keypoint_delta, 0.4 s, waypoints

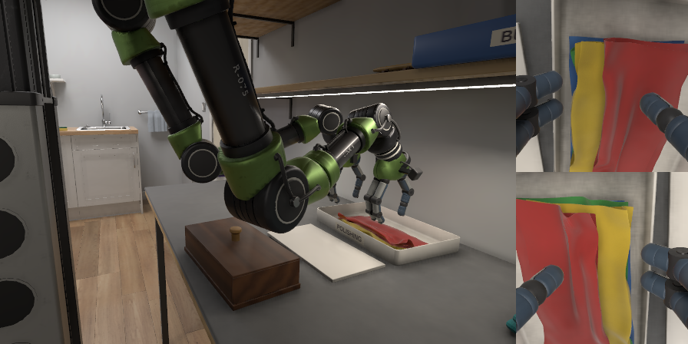R 324 250 744, 6 100 3, -92 6 -40, 59, tips 0 -38 145, 12 37 146, -12 37 146. L 258 249 902, 6 100 3, 91 -7 40, 59, tips 0 38 146, 12 -38 147, -12 -37 146. Base. Camera 1147, 0 20 98, 100 -1 0

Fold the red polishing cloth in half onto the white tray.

R507499502498503500489498496t500500500i500500500m500500500 L506500503498502499490497495t500500500i500500500m500500500 B500500500
